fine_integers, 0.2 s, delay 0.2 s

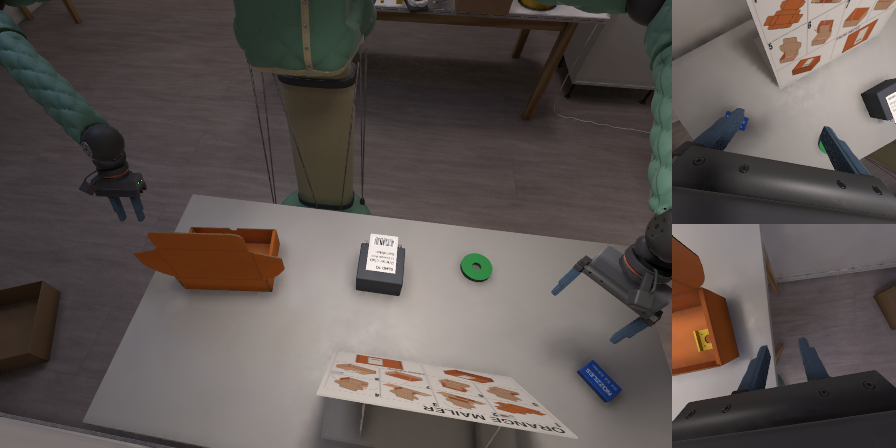R 580 -373 145, 34 3 -94, 11 -99 0, 40. L 754 676 289, 20 -20 -96, -66 -75 2, 106. Base. Camera 1080 283 959, -56 -11 -82, -16 99 -3
58009,-37295,14517,-30747,-1654,-5388,4029,75423,67629,28879,27997,-10603,4014,10602,0,0,0

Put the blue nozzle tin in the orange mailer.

58012,-37306,14501,-30731,-1649,-5390,4029,76556,73584,20725,27625,-11402,4142,10602,6,15,2
